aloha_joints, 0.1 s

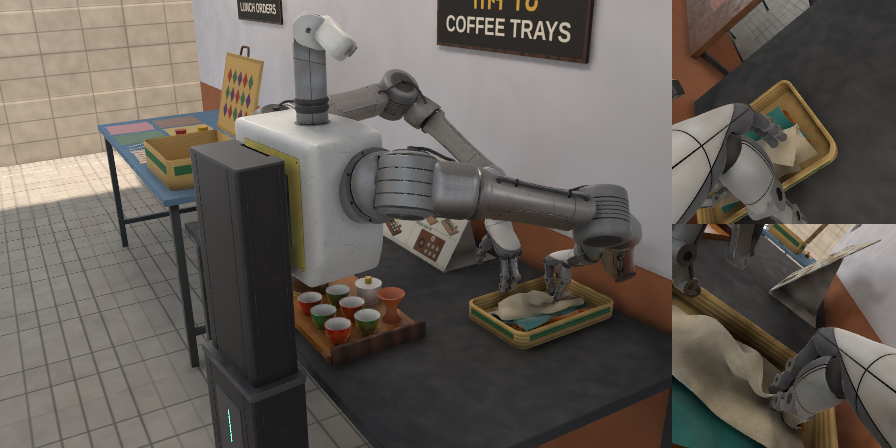R joints 70 36 -105 55 -19 39 84, 697 -86 34, 1 9 -100, 12 99 9, 0, tips 17 39 136, 26 53 135, 7 54 136, -11 47 60. L joints 94 31 -115 84 -59 35 138, 548 -9 104, 3 31 -95, 8 95 31, 94, tips 10 4 134, 26 -106 136, 7 -106 136, -11 -43 71. Torso joints 784. Base. Camera -579 -1065 828, 50 79 -36, 83 -55 -4
[1.638, 0.536, -2.007, 1.468, -1.036, 0.614, 2.401, 0.91, 0.010, 0.004, 0.134, 0.026, -0.106, 0.136, 0.007, -0.106, 0.136, -0.011, -0.043, 0.071, 1.226, 0.633, -1.836, 0.965, -0.334, 0.674, 1.471, 0.00, 0.017, 0.039, 0.136, 0.026, 0.053, 0.135, 0.007, 0.054, 0.136, -0.011, 0.047, 0.060, 0.784, 0.000, 0.000, 0.000]

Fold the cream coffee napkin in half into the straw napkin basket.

[1.638, 0.536, -2.007, 1.468, -1.036, 0.613, 2.401, 0.91, 0.009, 0.004, 0.134, 0.025, -0.106, 0.136, 0.007, -0.106, 0.136, -0.011, -0.043, 0.071, 1.246, 0.632, -1.862, 0.975, -0.352, 0.661, 1.500, 0.00, 0.019, 0.062, 0.128, 0.023, 0.044, 0.132, 0.006, 0.045, 0.131, -0.011, 0.046, 0.061, 0.784, 0.000, 0.000, 0.000]
